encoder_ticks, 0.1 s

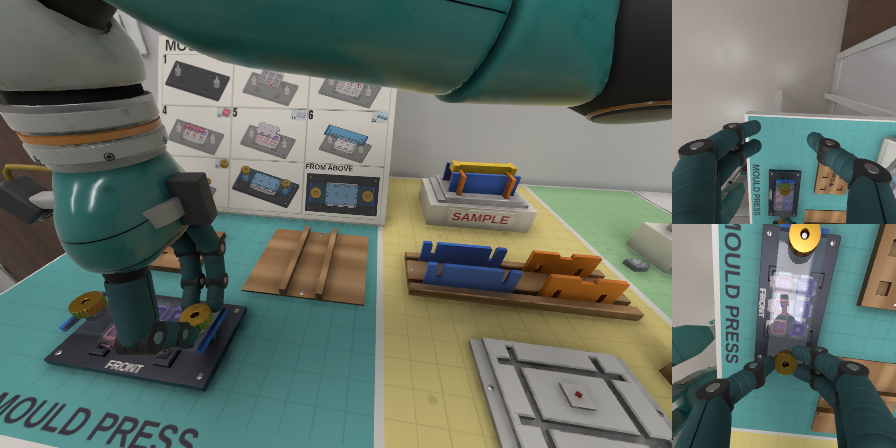R joints 75 14 -66 93 68 -97 98, 357 80 48, 0 1 -100, 99 -17 0, 17, tips 0 -17 145, 12 16 146, -12 16 146. L joints 62 76 -49 99 -92 93 15, 451 367 139, 0 0 -100, 94 -35 0, 50, tips 0 34 146, 12 -33 146, -12 -32 146. Torso joints 487. Base. Head -12 34. Camera 195 -17 242, 81 -17 -57, -20 -98 0
2897,2207,1300,3106,2821,941,3164,17,0,-17,145,12,16,146,-12,16,146,2749,2918,1493,3174,1004,3101,2222,50,0,34,146,12,-33,146,-12,-32,146,487,0,0,2048,1917,2440

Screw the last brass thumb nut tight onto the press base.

2865,2190,1339,3102,2783,900,3485,2,0,-6,140,12,9,143,-12,9,143,2749,2918,1493,3174,1004,3102,2222,50,0,35,146,12,-33,146,-12,-33,146,487,0,0,2048,1917,2440
